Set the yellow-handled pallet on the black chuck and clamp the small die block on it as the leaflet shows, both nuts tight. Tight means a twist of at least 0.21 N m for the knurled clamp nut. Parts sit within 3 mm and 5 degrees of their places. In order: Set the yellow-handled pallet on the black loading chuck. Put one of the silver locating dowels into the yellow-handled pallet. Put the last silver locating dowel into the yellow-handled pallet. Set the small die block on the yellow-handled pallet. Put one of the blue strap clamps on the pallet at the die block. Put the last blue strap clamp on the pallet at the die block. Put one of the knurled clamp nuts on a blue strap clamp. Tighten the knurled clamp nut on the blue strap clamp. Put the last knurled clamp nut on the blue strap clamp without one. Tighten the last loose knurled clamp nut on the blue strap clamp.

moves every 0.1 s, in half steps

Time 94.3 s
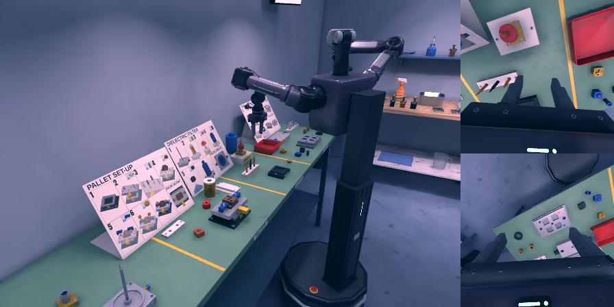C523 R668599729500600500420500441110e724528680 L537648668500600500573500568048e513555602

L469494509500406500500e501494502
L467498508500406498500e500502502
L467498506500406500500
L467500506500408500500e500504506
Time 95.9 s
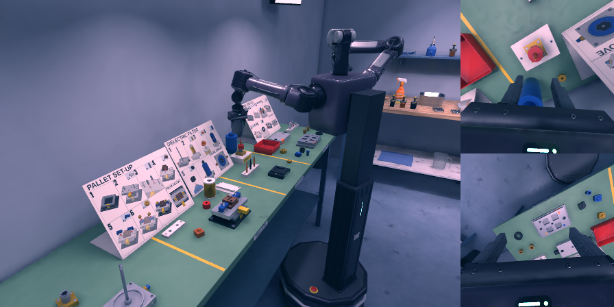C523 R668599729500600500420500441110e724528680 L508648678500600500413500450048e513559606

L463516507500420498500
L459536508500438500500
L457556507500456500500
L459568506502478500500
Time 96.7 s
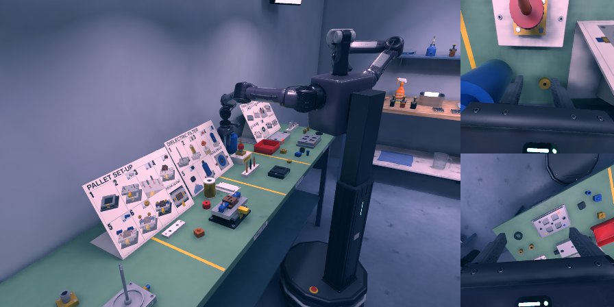C523 R667599729500600500420500441110e724528680 L489674682501600500443500418048e515575617

L449556505
L458540502
L471522499
L486508498
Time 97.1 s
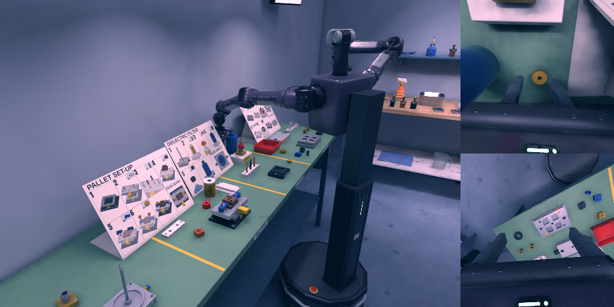C523 R667599729500600500420500441110e724528680 L480682683501600500442501418048e520583625

hold
hold
hold
hold
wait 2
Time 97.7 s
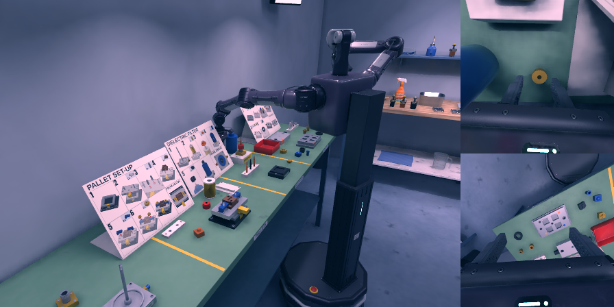C523 R667599729500600500420500441110e724528680 L480682683500600500443500418048e520583626

L503500495
hold
hold
hold
L500510494
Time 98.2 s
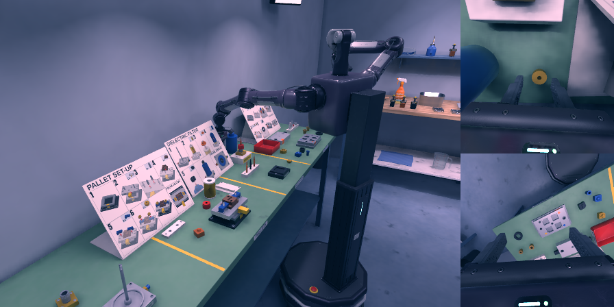C523 R668599729500600500420500441110e724528680 L480682683500600500443500418048e520583625

L496522493
L498528493
L499524496
L501514494
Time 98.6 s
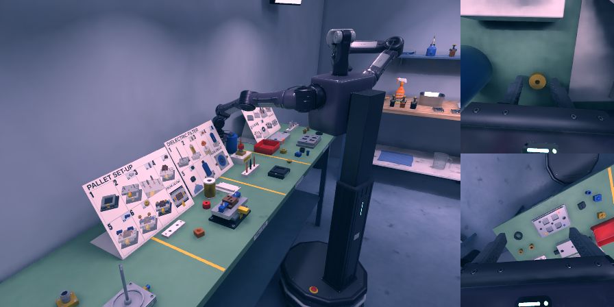C523 R667599729500600500420500441110e724528680 L479688682500600500443500418048e522587627

hold
hold
L501498496500500500467
hold
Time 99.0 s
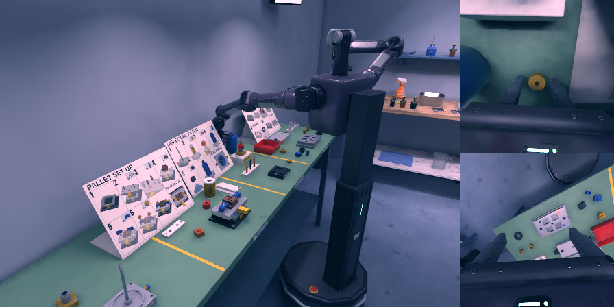C523 R668599729500600500420500441110e724528680 L479688682500600500443500418048e522588627

hold
hold
hold
hold
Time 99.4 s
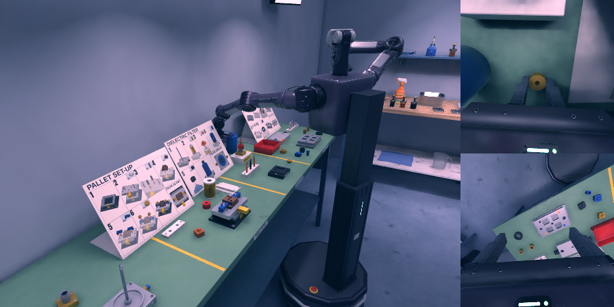C523 R668599729500600500420500441110e724528680 L479688682500600500442500418029e522588628

hold
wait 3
L503498495
hold
hold
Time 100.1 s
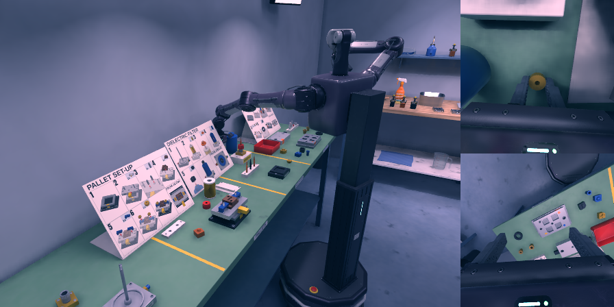C523 R668599729500600500420500441110e724528680 L479688682500600500443500418029e522588627

hold
L505484497
L511468499
L523454498
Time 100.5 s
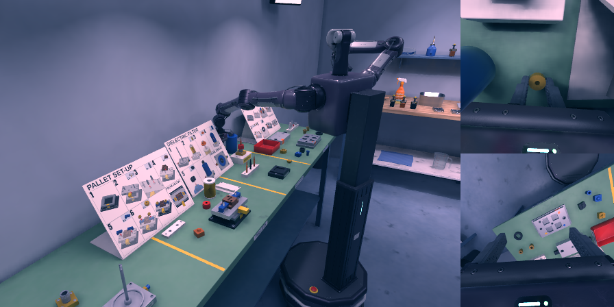C523 R667599729500600500420500441110e724528680 L481684683500600500443500418029e521585626

L538446495
L550436492
L556430490e482452464
L554422491e487450470
